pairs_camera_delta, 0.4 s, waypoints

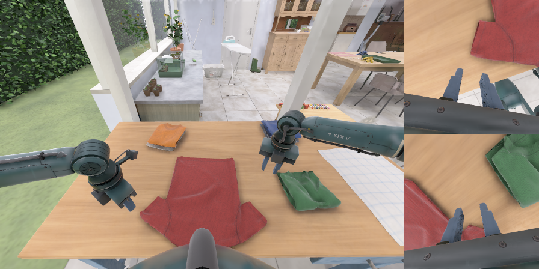R 256 129 566, -2 78 62, 90 28 -32, 30. L -229 208 453, 3 77 64, 82 35 -46, 32. Base. Head 0 39. Camera 1385, 0 -78 -63

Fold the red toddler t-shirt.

R: position x=+27 y=-26 z=+23 rotation rx=+1.3 ry=-5.4 rz=-5.6 | L: position x=-21 y=-12 z=+4 rotation rx=-0.8 ry=-6.7 rz=-3.7 | head pan=+0.0 tilt=+0.1
